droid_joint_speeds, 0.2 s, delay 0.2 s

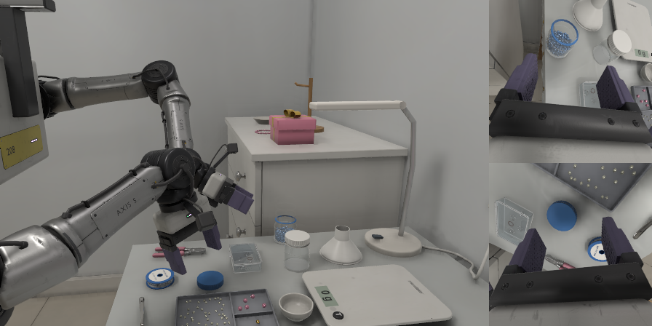R joints 44 52 -45 117 56 -97 -78, 494 -294 827, 25 -2 -97, -78 -59 -19, 76. L joints 101 -2 -129 89 26 -56 -48, 618 -102 853, 85 -23 -48, -15 -97 20, 80. Torso joints 223. Camera 501 -911 1160, 14 96 -25, 99 -14 0

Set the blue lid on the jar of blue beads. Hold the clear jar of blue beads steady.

[0.04, -0.04, -0.03, -0.03, -0.02, -0.02, -0.08, 0.19, -0.01, 0.03, 0.01, -0.03, -0.02, 0.04, -0.08, 0.15, -0.006]
